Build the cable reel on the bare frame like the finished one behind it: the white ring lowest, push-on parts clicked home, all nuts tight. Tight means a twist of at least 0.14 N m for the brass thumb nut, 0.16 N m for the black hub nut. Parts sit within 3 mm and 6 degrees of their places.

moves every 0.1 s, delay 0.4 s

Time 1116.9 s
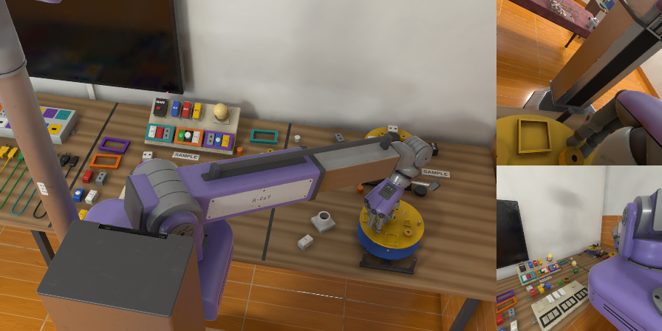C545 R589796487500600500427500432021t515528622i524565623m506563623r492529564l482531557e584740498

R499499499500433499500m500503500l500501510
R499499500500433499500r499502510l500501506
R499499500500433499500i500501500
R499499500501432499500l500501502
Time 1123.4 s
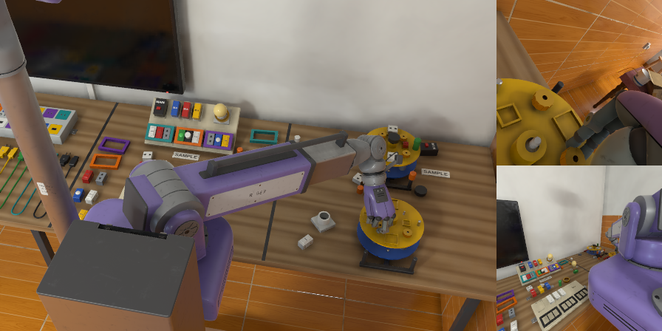C545 R589796487501600502513501401016t514531621i524562622m506562623r492528565l483531556e560739500

R500499500500524501500
hold
hold
hold
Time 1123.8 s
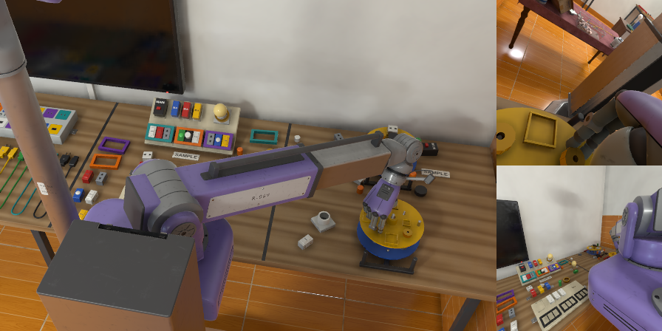C545 R589796487501600501440501420016t514531621i524562622m506562623r492528565l483531556e582740499

R499499500500498500500t502511497i499494499m500494498
R499499500500497500500t500502500i500499500m500499500r500500499
R499499500500496500500t500499500i500501500m500501500r499500500
R500499500500495500500r499500500
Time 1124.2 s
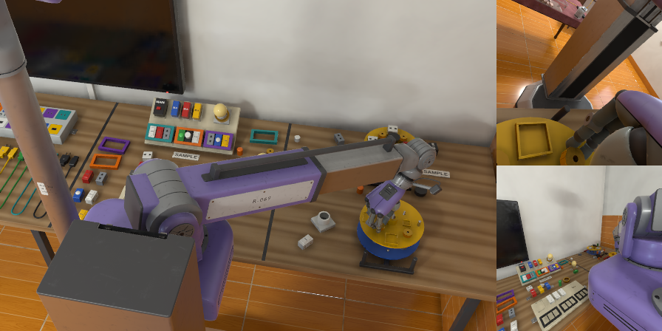C545 R589796487500600500418500442016t514531621i524562622m506562623r492528565l483531556e587740496

R500499500500491500500t500500499i500501500m500501500r500500499
R500499500500485500500t500499500i500501500m500501500r500500499
R499500500500467500500t500496500i500504500m500504500
R499500500500449499500t500495500i499506499m500507499r500501505l499501504
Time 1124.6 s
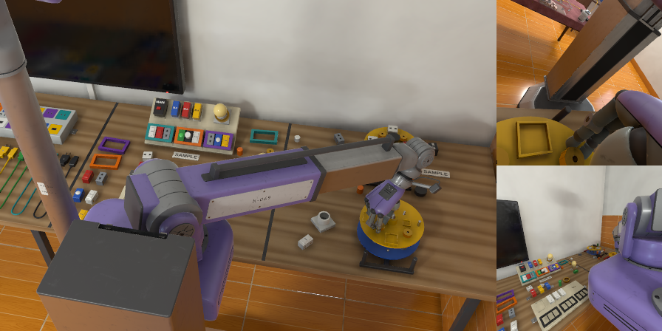C545 R589796487500600500420500440018t514530622i524563623m506563623r492528565l483531556e586740496

R499499500500437499500t500497500i500505500m500507499r500501506l499500505
R499498500500433499500i500502500m500503500r500500506l499501509
R499499500499432499500r499502508
R499499499499433499500l500501507
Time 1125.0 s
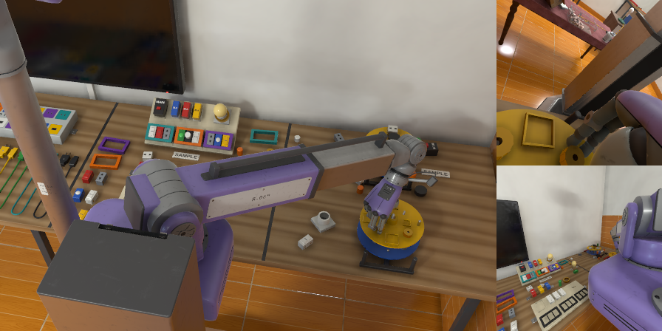C545 R589796487500600501442500418024t514527622i524567623m506566623r492528565l483531557e582740499

R499499500500433499500l500501503
R499499500500433499500r500501502l500501504
R499499499501433499500r500501501
R499499499501435499500l500500502
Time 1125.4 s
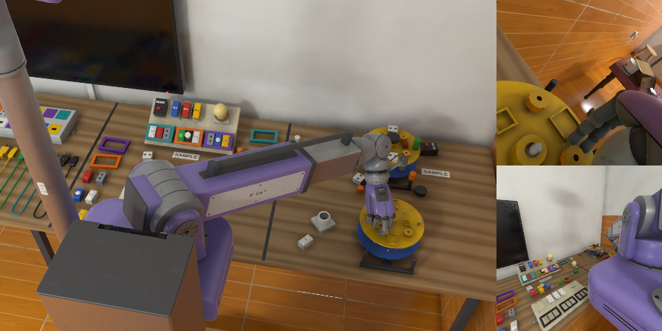C545 R589796487499600501524501403030t514525622i524570623m506570623r492529575l482532565e561739501

R499499499501440499500
R499499500501446499500l500500501
R500499499501451499500
R501498499501454499500
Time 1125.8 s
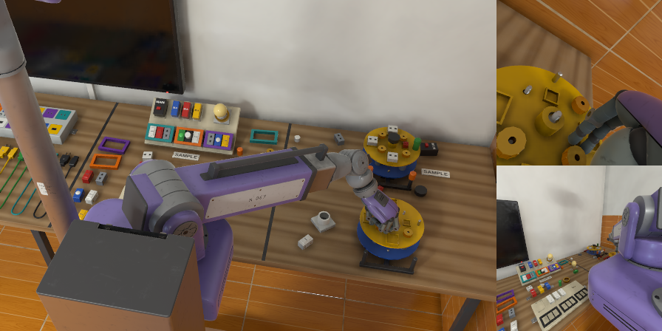C545 R589796487498600500585501447030t514525622i524570623m506569623r491531578l482532569e543738487

R501499499502454499500
R501499500502452500500
R501499500502446500500
R501498500501439500500
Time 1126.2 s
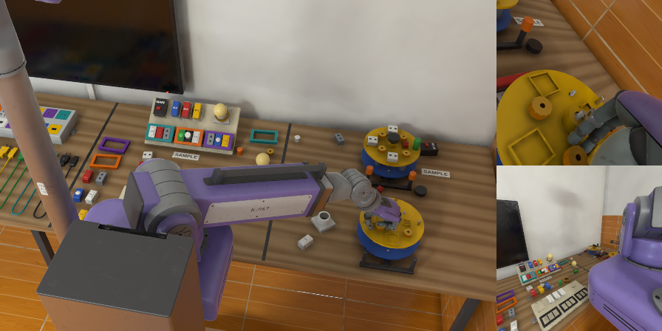C545 R588796487499600499597502525030t514525622i524570623m506570623r491531578l482532570e540737470

R500499501501435500500
R500499501501434501500
R501499500501434501500
R501499500501433502500
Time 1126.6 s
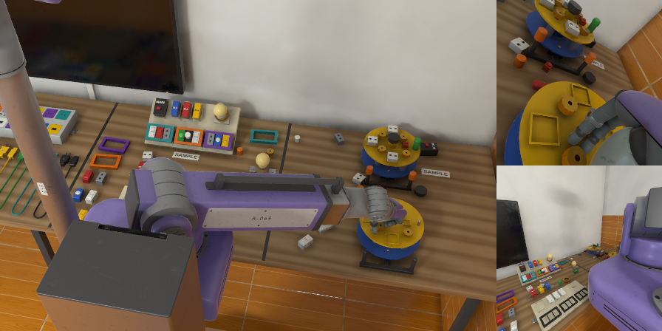C545 R588796487499600498568502573030t514525622i524570623m506569623r491531578l482532570e549738459

R500499500501432502500
R500499500500433502500
R500499500500433501500
R500499500499433501500
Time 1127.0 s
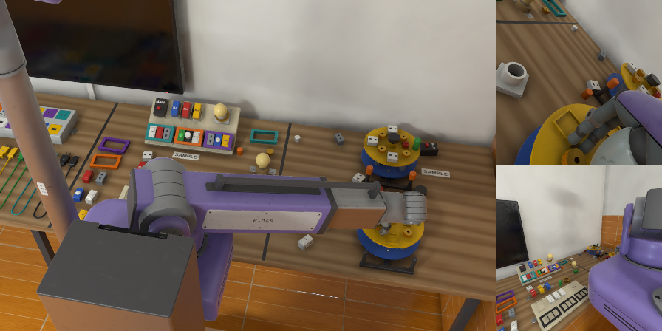C545 R589796487502600499479502598030t514525622i524570623m506570623r491531578l482532570e570739456

R500499501499433501500
R500498501499440501500
R500498501499462501500
R499498500499484501500
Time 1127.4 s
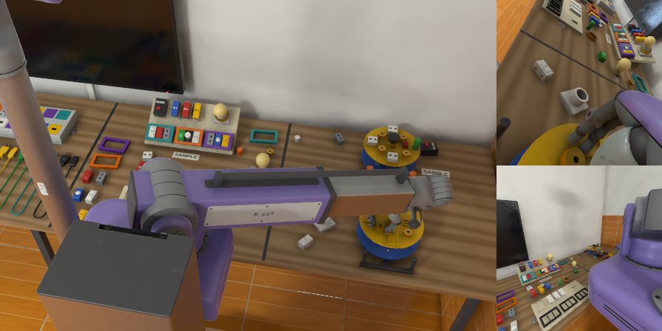C545 R589796487502600500417501556030t514525622i524570623m506570623r491531578l482532570e589739468

hold
hold
R500500500500502500500i500501500
R500500500500503500500t501503500i500498500m500496500
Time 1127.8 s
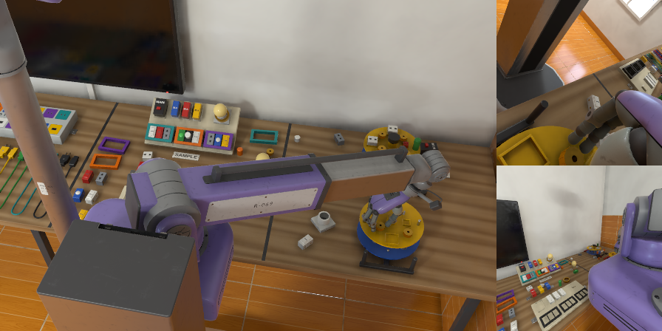C545 R589796487501600501401501483030t514525622i524570623m506570623r491531578l482532570e592740486

R500500500500504500500t501504500i500497500m500495500
R499499500500503500500m500495500
R499499500500503500500t500503500i500497500m500495500
R499499500500503500500t500499500i500497500m500495500
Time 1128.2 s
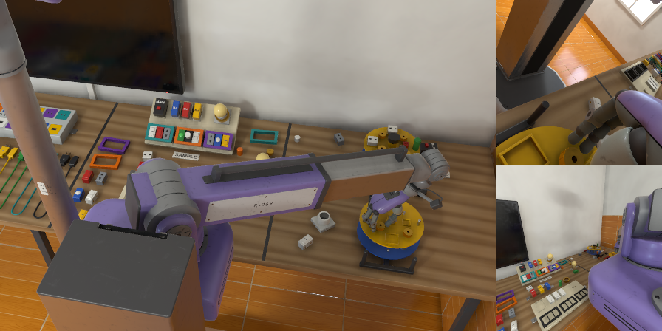C545 R589796487500600500401500483030t514525622i524570623m506570623r491531578l482532570e592740487

R499499500500505500500i500497500m500495500
R499499500500511500500i500497500m501500500
R500500500500530500500i500497500
R500500499500550500500i500496499m500501499
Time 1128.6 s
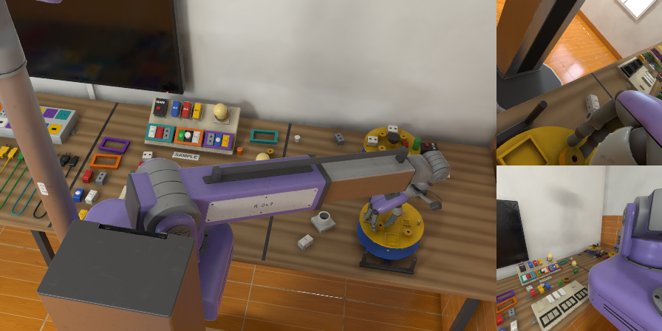C545 R589796487500600500401500486023t515528622i524567623m506564623r491531578l482532570e593740486

R500499499500563500500t500501500i500501500m499498499
R499499499500567500500t501509498i499497499m499494498r500499498l501500499
R499499500501567500500t502517495i498493499m499490497r500499496l501499496
R499499500501568499500t502520493i498490498m500488496l502499496
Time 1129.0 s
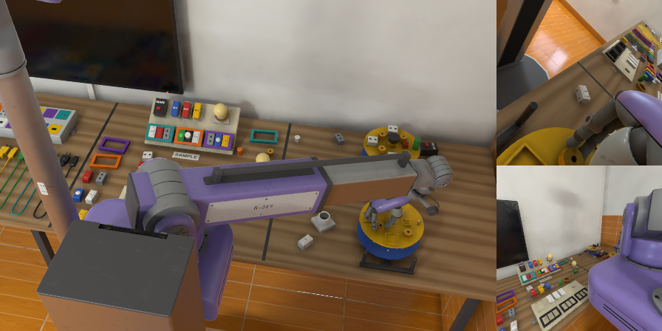C545 R589796487500600500401500512021t515527622i524563623m507563623r491531578l482532570e593740482

R499499500501568499500i499492498m500488495r500499496l502499496
R499499500500567499500t502519493i499491497m500487494r500499496l502500496
R500499499500568499500i499492498r500499496l501499496
R499499499500567499500r500499496l501499496
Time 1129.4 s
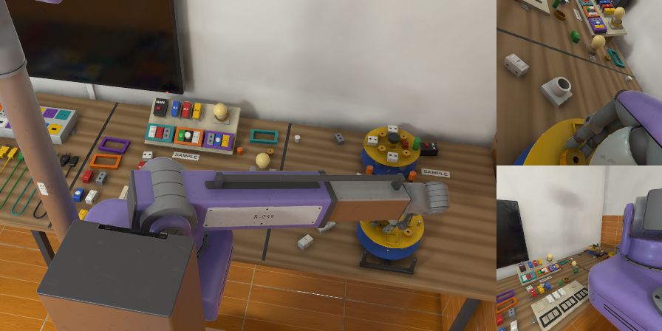C545 R589796487500600499445500583017t515530621i523561623m506562623r491531576l482532568e586740463

R499499499500563499500m498487495r500499496l500499496
R499499500500558499500
R499499500500553498500r500499496
R499499500500550498500r500499496l500501498
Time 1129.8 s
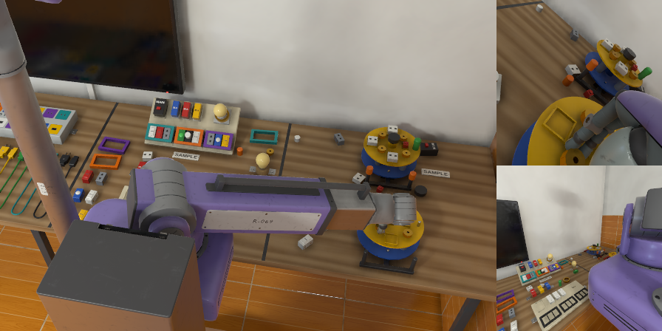C545 R589796487499600499529501596016t515530621i524561622m507562623r492530572l484531562e564738455

R498499500500547499500
R499499500499548500500r500500496
R499499500499551499500
R499499500499554499500
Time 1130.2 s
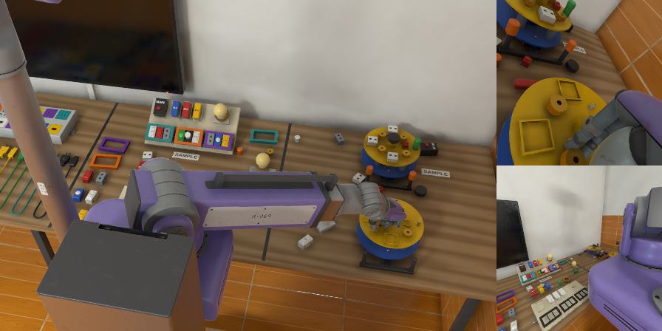C545 R589796487499600500587501549016t515530621i524561623m506562623r492528568l483530559e546738462

R499499500499559499500
R500499500499563500500
R500499500498566500500
R500499501499568501500
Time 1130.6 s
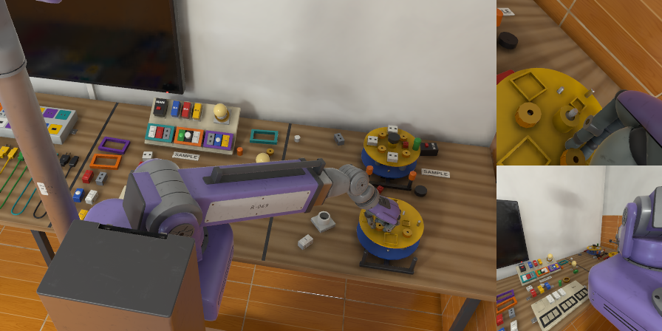C545 R589796487498600501600502497016t515530621i524561623m505562623r492528566l483531557e540738474

R499499501499569501500
R499499501499568501500
R500499501499567501500
R500499501500568501500
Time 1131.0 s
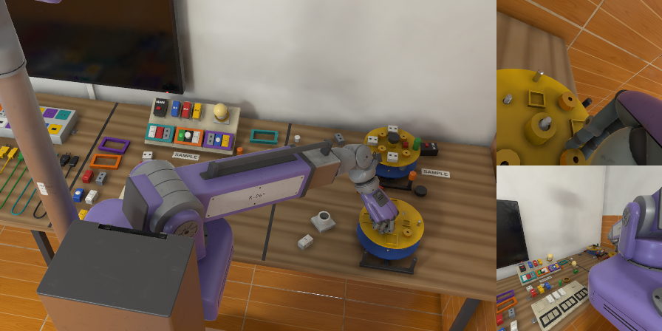C545 R589796487500600501559501419016t515530621i524561623m505562623r492528565l483531557e547738491

R500499500500568501500
R500499500500562502500
R500498500500540502500
hold
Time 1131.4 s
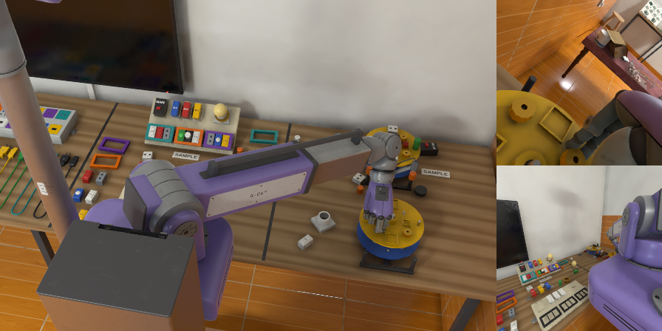C545 R589796487501600501474501403016t515530621i524561623m505562623r492528565l483531557e567739502

hold
hold
R500499500500499500500t501513496i499494499m500490496
R500499500500497500500t500504499i500498500m500497499r500500499
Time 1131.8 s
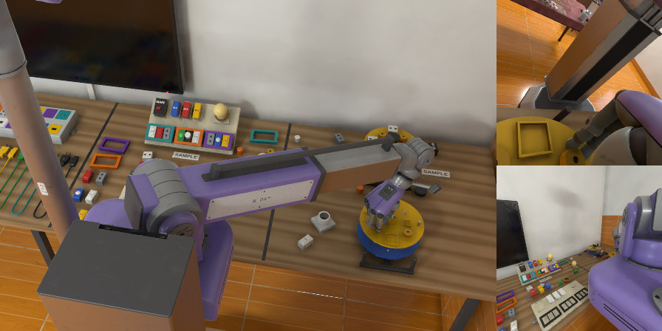C545 R589796487500600500419500441016t515530621i524561623m505562623r492528565l483531557e586740496

R499499500500496500500t500499500i500501500m500501500r500500499
R499499500500494500500r499500500
R500499500500491500500i500501500r499500500
R500499500500485500500t500500499i500501500m500501499r500500499
R499499500500468499500t500497499i500504500m500503499r500500499
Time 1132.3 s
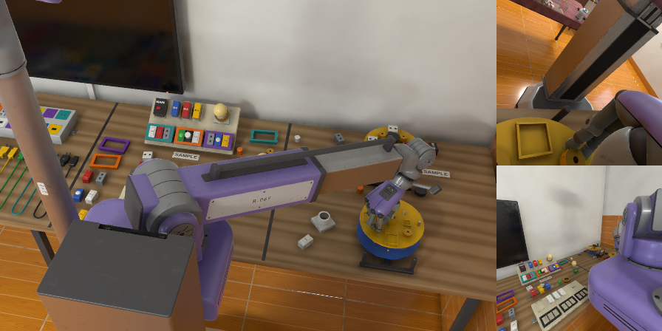C545 R589796487500600500419500441016t515530621i524561623m505562623r492528565l483531557e587740496

R499500500500449499500t500494500i500508500m500509499r500500503l500500502
R499499500500437500500m500507500r500500505l500500508
R499499500500434500500t500498501i500504500m501504500r500502508l499500506
R499499500500433499500t500501501m501500500r500502506l499501509
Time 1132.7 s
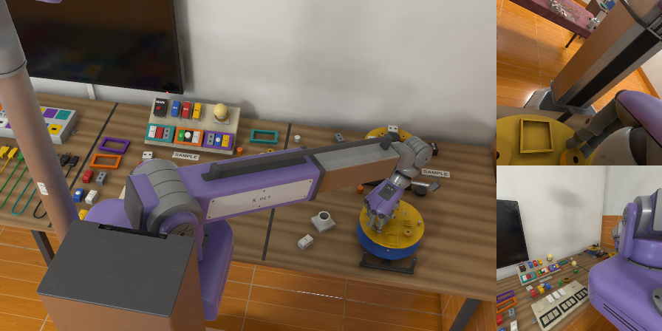C545 R589796487500600500427500431020t515528621i524563623m505564623r491528566l483531557e585740498

R499499500500432499500
R499499500500433499500t500502500r500502504l500501506
R499499500500433499500r500501503
R499500499500433499500
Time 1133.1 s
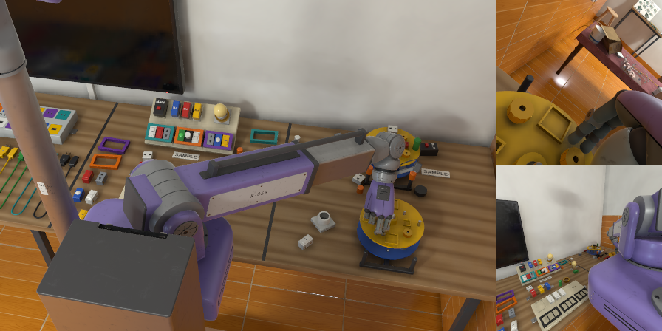C545 R589796487499600501480501402032t515523621i524570623m505571623r492528570l483531561e567739502

R499499499501434499500l500501502
R499499499501441499500
R499499499501446499500
R500499499501451499500
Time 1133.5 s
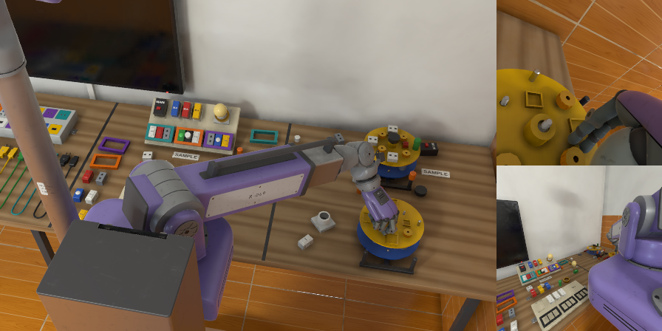C545 R589796487498600500571501430030t516525622i524570623m506570623r492531577l482532569e547738491

R500499499502453499500
R501499499502454499500
R501499500502451500500
R501499500501446500500
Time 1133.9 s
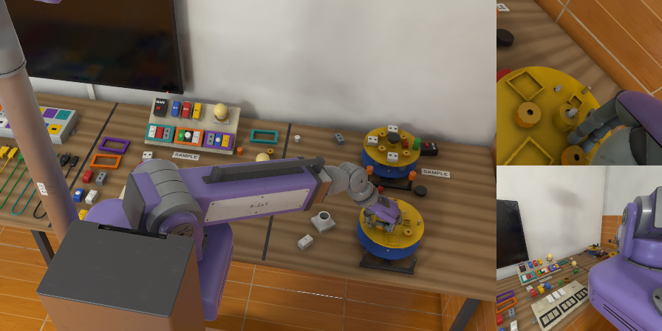C545 R588796487498600499600502502030t515525622i524570623m506570623r492531578l482532570e540737474

R501499501501440500500
R500499501502435500500
R501499501502434501500
R500498500501433501500
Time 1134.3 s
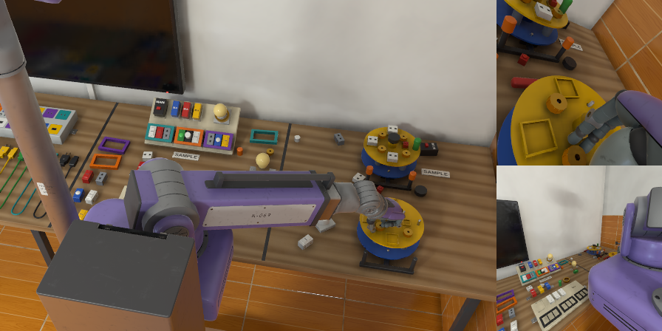C545 R588796487499600499585501553030t515525622i524570623m506570623r492531578l482532570e546738461

R500499500501433501500
R500499500500433501500
R501499500500433501500
R500499500499433502500
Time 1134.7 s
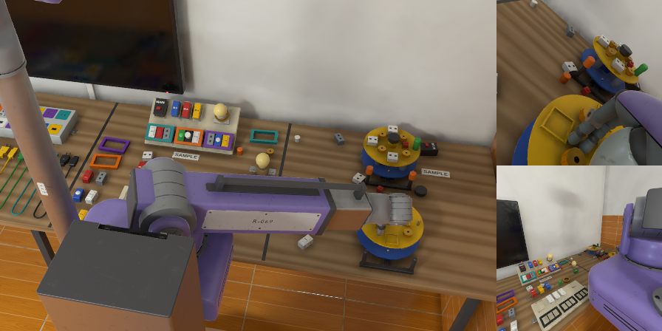C545 R588796487501600499512501599030t515525622i524570623m506570623r492531578l482532570e565739455

R500499500499434502500
R500499500499433501500
R500499501499440501500
R499499501499462501500
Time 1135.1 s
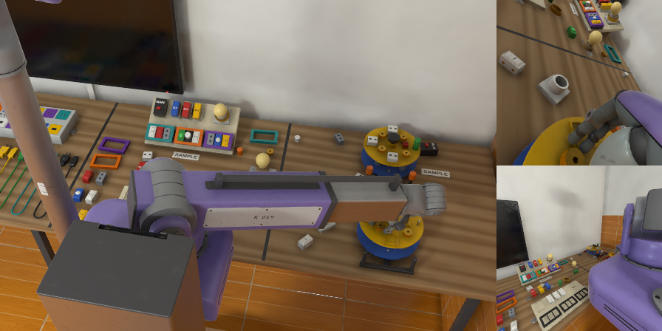C545 R589796487502600500431501572030t515525622i524570623m506570623r492531578l482532570e586739464

R499499500
hold
hold
R500499500500501500500i500499500
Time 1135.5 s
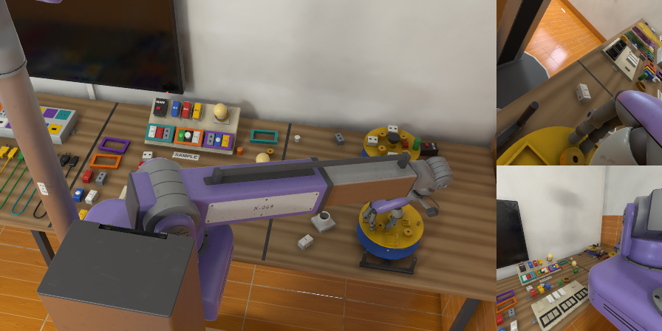C545 R589796487501600501400501505030t515525622i524570623m506570623r492531578l482532570e593740483

R500499500500502500500t500504500i500496500m500496500
R499499500500503500500i500495500
R499500500500503500500t500504500i500495500m500495500
R499500500500503500500t500504500i500495499m500495500
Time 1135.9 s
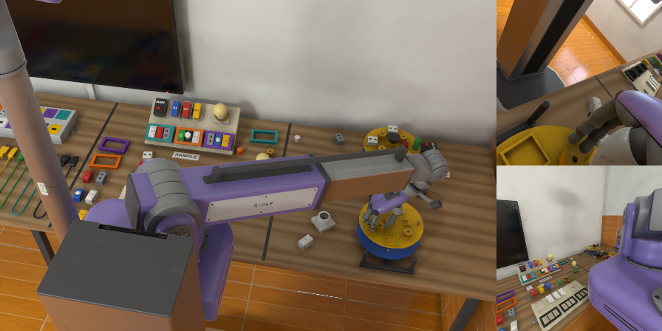C545 R589796487500600500402500482030t515525622i524570623m506570623r492531578l482532570e592740487

R500500500500503500500t500499500i500495499m500496500
R499499500500505500500i500496499m500495500
R499499500500511500500i500502500m500495500
R499499500500530500500t501509498i499499500m500497499r500500499l501500500
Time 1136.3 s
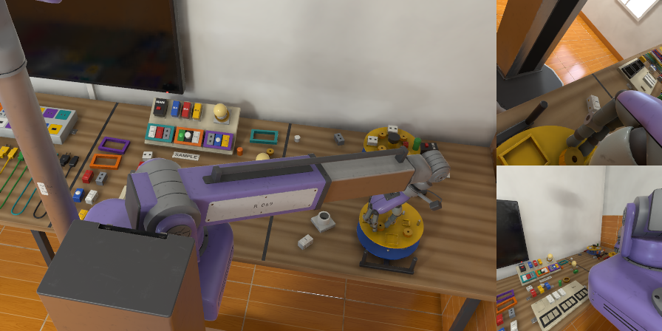C545 R589796487500600500401500486022t515528622i524565623m506565623r492531578l482532570e593740486

R500500499500550500500t502518495i499495499m499495497r500499496l501499496
R500499499500563500500t502521493i498492498m499492495l502499496
R500499499500567500500t503520493i498491498m499489495r500499496l502499496
R499498499501568500500i498490497r500499496l502500496
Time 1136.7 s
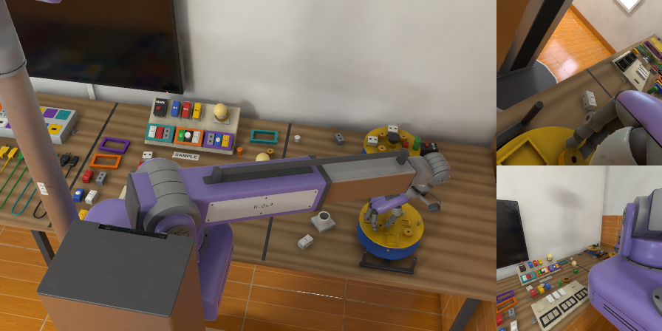C545 R588796487500600500400500497021t515527622i524563622m507561623r492531578l482532570e593740485

R499498499501568499500m500490496r500499496l501499496
R499499500501567499500m500491496r500499496l501499496
R499499500500567499500r500499496l500499496
R499499500500568499500t505519493r500499496
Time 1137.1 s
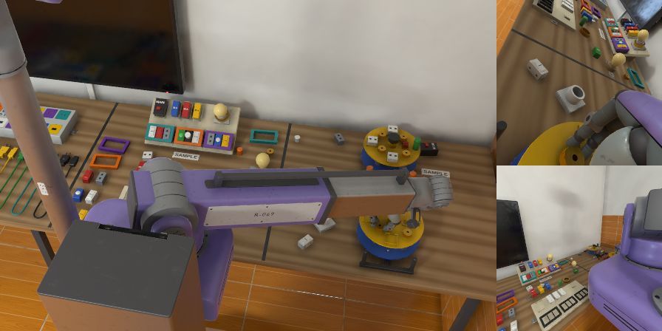C545 R589796487500600499421501561016t514531621i524563623m506561622r492530575l483531566e589740468

R498499500500567499500r500499496l500500498
R498499500501562499500r500499496l501501498
R499498500500557499500
R499498500500553498500
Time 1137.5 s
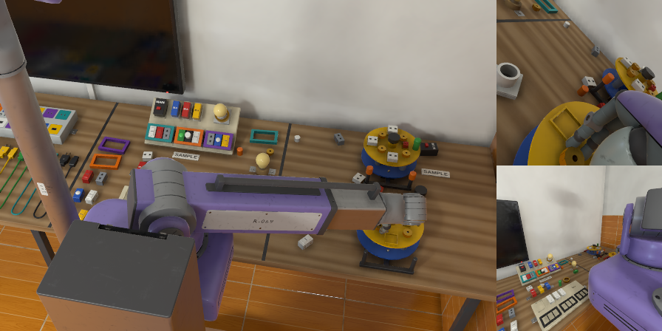C545 R589796487499600499497501600016t513531622i524562622m506561622r492529570l484530561e570739456

R499498501500550498500r500500497l500500499
R498499501500548499500
R499499501500548499500
R500499501499550499500
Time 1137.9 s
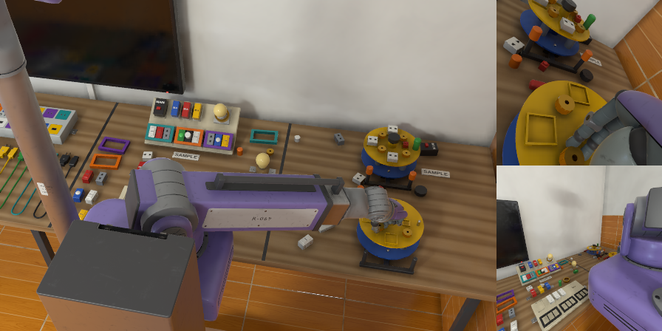C545 R589796487498600499577502564016t514531622i524563622m506561622r492528566l484531558e549738459

R500498501499554499500
R500498501499560499500
R500499501499564500500
R500499501498567500500
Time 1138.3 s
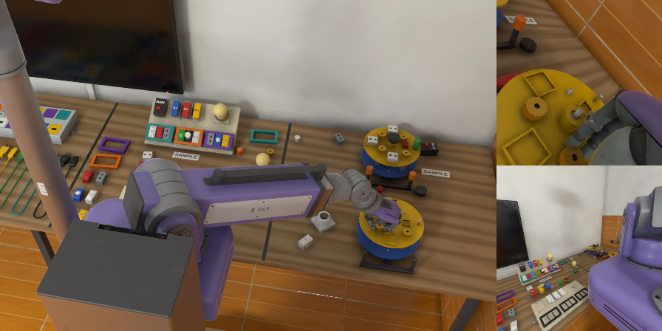C545 R588796487499600501600501505016t514531621i524563622m506561622r492528565l483531556e540738470

R501499501498567500500
R500499501499567500500
R500499500499567501500
R500499500500568501500
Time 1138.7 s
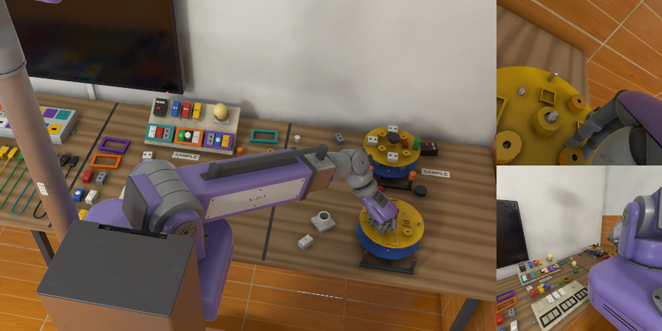C545 R588796487500600502574502433016t515531622i524563622m506561622r492528565l483531556e543738487

R501498500500567501500
R500498500500567501500i498489497m500492497r500501498
R500498499500562502500
R500498499500540502500
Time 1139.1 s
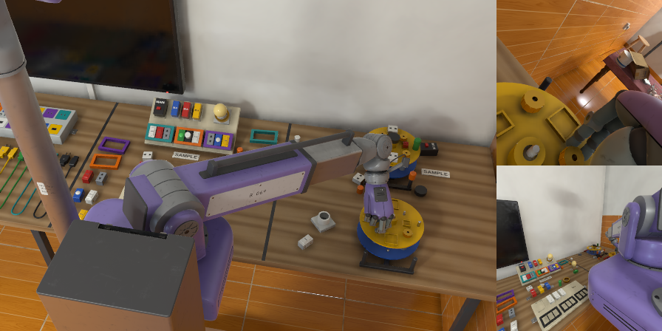C545 R588796487501600501495501400016t515531622i524563622m506561622r492528565l483531556e562739501

R500498499500518502500
hold
hold
hold
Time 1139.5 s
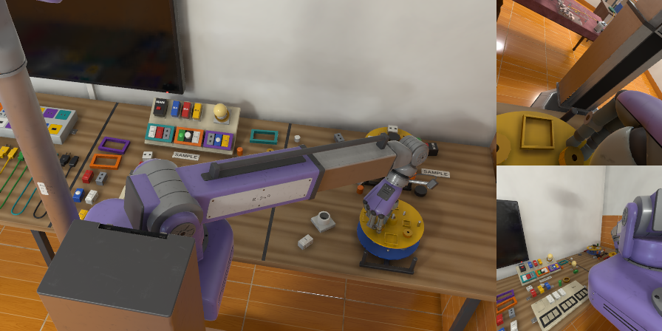C545 R589796487501600500423501436016t515531622i524563622m506561622r492528564l483531556e583740498

hold
hold
R499498499
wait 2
R499498499500499499500t503514495i498492498m500495498
R499498499500497499500t501505498i499497499m500498499r500500499
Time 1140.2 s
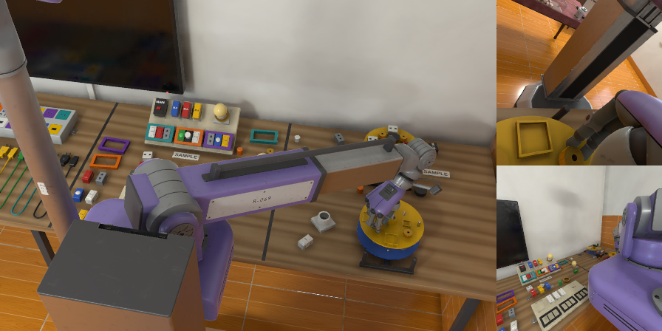C545 R589796487500600500419500442016t515531622i524563622m506561622r492528564l483531556e587740496

R499498499500496500500t500499500i500501500m500501500r499500500
R499498499500495500500r499500500
R499498500500491500500i500501500m500501500r500500499
R499499500500485500500t500500499i500501500m500501500r501500500
R500499500500468500500t500498500i500503500m500503500
R500499500500451500500t500496500i500505501m500507500r500500503l500499503
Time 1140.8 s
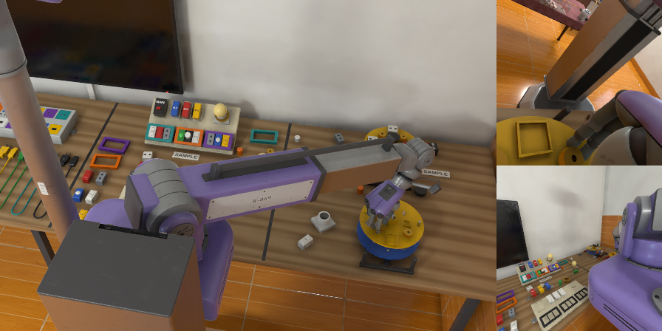C545 R589796487500600500420500440018t515529622i524564622m506561622r492528564l483531556e586740496

R499499500500440499500i500505500m500508499r499500503l499500508
R499499500500437499500i500503500m500504500r499502508l499500507
R499499500500436499500r499501506l499502510
R499499500499436499500
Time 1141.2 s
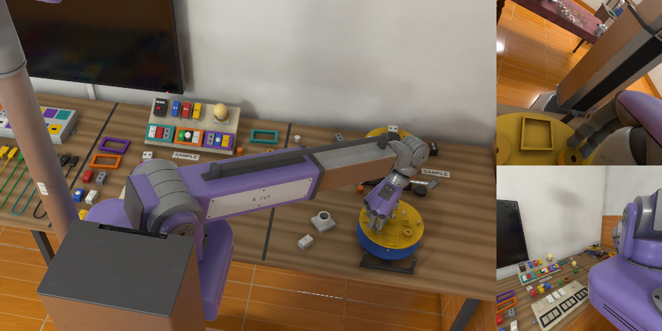C545 R589796487500600501435500424022t515528622i524566622m506564623r493528564l483531556e582740499

R499499500500436499500r499501503
R499499500500435499500r500501503
R499499500500436499500t500501500r500501503l501501502
R499500500501437499500r500501503l501501502
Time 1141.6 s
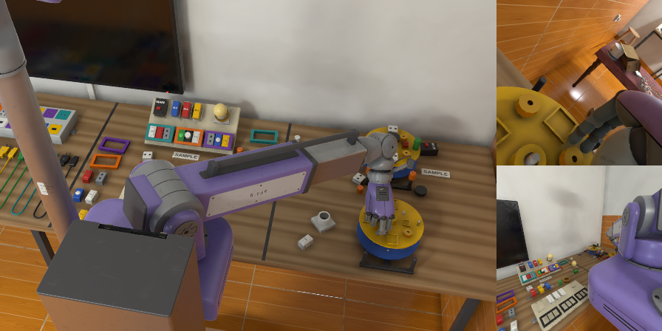C545 R589796487499600501509501400031t515525622i524570623m506570623r492529572l482531564e562739501

R499499500501441499500
R499499499501444499500
R499499499501448499500
R500499499502451499500
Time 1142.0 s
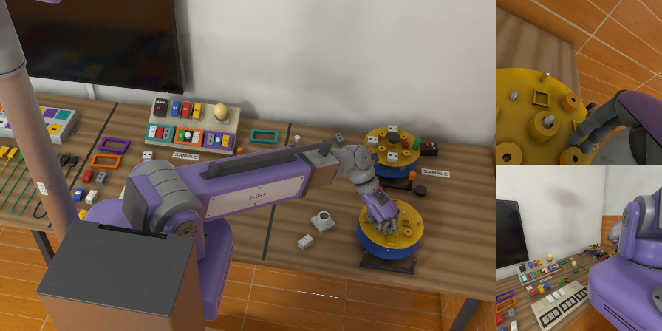C545 R589796487499600500581501441031t515525622i524570623m506570623r492530576l481532569e544738488

R501499499502452499500
R501499499501451500500
R501498500501449500500
R501498501502445500500
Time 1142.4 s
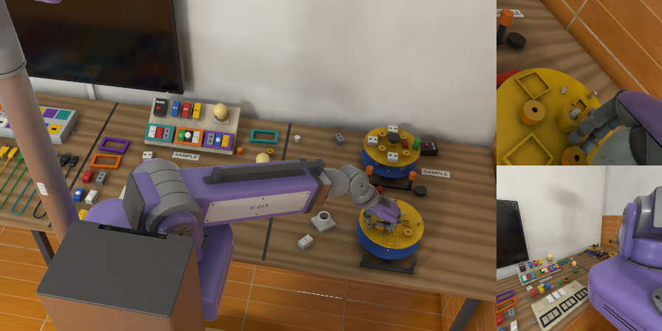C545 R588796487498600499599502511030t515525622i524570623m506570623r492531578l482532570e540737471

R501499501502441500500
R501499500502451500500
R501498500502471501500
R500499500501489501500
